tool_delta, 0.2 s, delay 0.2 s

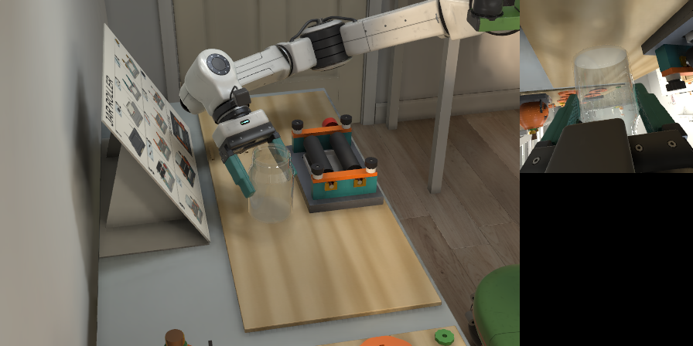R -2 702 1081, 45 62 -64, 82 -1 57, 80. Base. Camera 796, -1 54 84, 100 3 0

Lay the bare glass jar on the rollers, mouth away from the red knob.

R463505465508541509491 B500500500
